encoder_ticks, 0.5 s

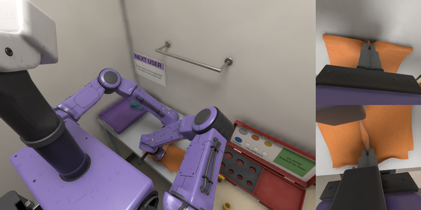R joints 104 -5 48 107 55 61 -75, 379 34 833, 30 -1 -96, -3 -100 0, 4. L joints 101 7 46 86 -57 -57 -99, 484 34 831, 0 0 -100, -3 -100 0, 3. Torso joints 803. Base. Camera 34 -278 1638, 56 48 -68, 60 -80 -7
3228,1995,2594,3269,2672,2746,1194,4,3195,2132,2566,3027,1401,1397,922,3,803,0,0,2048

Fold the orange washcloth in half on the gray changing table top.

3199,1983,2577,3244,2655,2735,1205,0,3167,2120,2557,3000,1391,1409,915,1,803,0,0,2048
